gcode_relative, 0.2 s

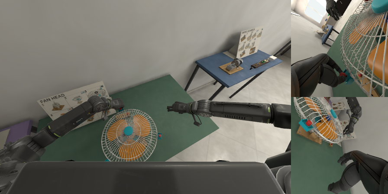R 423 -191 212, 32 2 -95, 24 97 10, 61, tips 13 3 105, 20 76 106, 6 76 105, -8 34 55, -18 33 50. L 457 177 190, 22 11 -97, -44 90 0, 1, tips 13 -30 104, 13 -50 105, 6 -38 53, -9 -36 48, -19 -35 43. Base. Head 0 54. Camera 125 -1 790, 58 0 -81, 0 -100 0

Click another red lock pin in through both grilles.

T1 G91 G1 X0.0 Y-0.3 Z-0.1 A0.0 B0.0 C0.0 S61.2
T2 G91 G1 X0.1 Y-0.9 Z-3.4 A0.0 B0.0 C0.0 S0.0
T2 M100 (ring) 0.0 0.1 -1.4
